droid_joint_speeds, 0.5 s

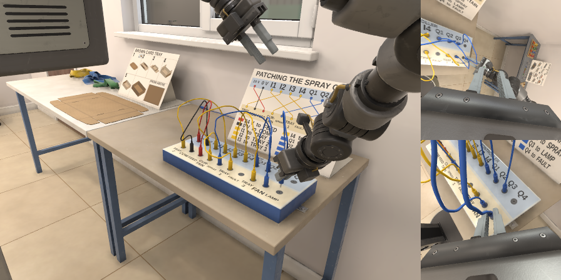R joints 67 57 -113 96 -15 5 57, 496 -289 838, 27 58 -77, 91 -42 0, 11. L joints 98 -3 -97 94 -45 -14 11, 505 -201 1122, 26 -62 -74, 0 -77 64, 30. Torso joints 831. Base. Camera -83 -601 1208, 65 64 -40, 70 -71 1

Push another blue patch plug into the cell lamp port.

[-0.04, -0.02, 0.00, -0.05, 0.03, 0.01, -0.02, 1.00, 0.00, 0.00, 0.00, 0.00, 0.00, 0.00, 0.00, 0.72, 0.000, 0.000, 0.000, 0.000]
